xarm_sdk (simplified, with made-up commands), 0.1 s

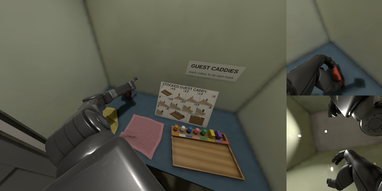R 242 -260 443, 83 -10 55, -52 24 82, 50, tips 15 14 124, 24 79 125, 6 80 125, -10 40 66, -22 39 59. L 411 695 59, 31 11 -94, 32 -95 0, 40, tips 15 -18 125, 23 -73 125, 7 -72 126, -10 -40 62, -21 -40 56. Base. Head 48 43. Camera 44 64 689, 49 55 -68, 74 -67 0
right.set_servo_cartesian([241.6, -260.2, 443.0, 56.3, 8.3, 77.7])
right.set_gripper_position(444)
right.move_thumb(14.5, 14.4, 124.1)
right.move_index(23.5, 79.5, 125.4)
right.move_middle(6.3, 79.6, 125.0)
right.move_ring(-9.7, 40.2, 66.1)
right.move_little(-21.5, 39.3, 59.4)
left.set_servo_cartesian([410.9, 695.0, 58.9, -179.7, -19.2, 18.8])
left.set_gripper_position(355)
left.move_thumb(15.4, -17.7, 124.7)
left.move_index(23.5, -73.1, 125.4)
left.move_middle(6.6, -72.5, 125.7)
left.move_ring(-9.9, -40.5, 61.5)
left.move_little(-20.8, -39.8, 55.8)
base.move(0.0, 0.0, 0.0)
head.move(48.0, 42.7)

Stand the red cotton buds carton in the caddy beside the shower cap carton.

right.set_servo_cartesian([241.6, -260.2, 443.0, 56.3, 8.2, 77.7])
right.move_thumb(14.6, 14.1, 124.1)
right.move_index(23.3, 79.3, 124.7)
right.move_ring(-9.7, 40.2, 66.2)
right.move_little(-21.4, 39.3, 59.5)
left.set_servo_cartesian([411.6, 694.6, 78.9, -179.7, -19.2, 18.8])
left.set_gripper_position(226)
left.move_thumb(15.9, -27.3, 123.5)
left.move_index(22.9, -69.1, 124.8)
left.move_middle(6.4, -66.7, 124.4)
left.move_ring(-9.9, -40.5, 59.4)
left.move_little(-20.9, -39.9, 54.3)
base.move(-0.1, -0.1, 0.0)
